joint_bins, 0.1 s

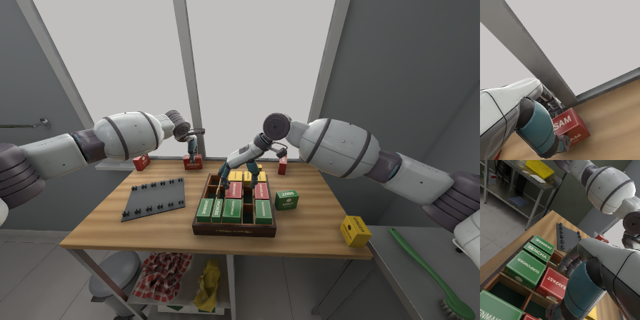R joints 104 36 -73 102 98 -67 -29, 682 21 1029, 2 1 -100, 0 100 1, 73, tips 21 11 153, 30 104 155, 6 104 155. L joints 113 42 -90 77 59 -63 53, 948 279 984, -1 1 -100, -98 -17 1, 39, tips 21 -28 153, 30 -87 154, 5 -88 154. Torso joints 446. Base. Head 2 32. Camera 223 5 1424, 85 3 -53, 3 -100 0

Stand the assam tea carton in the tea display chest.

127 139 129 134 132 128 124 155 128 128 128 128 128 128 128 128 128 132 130 129 131 132 126 123 51 128 128 128 128 128 128 128 128 128 128 128 128 128 128 128
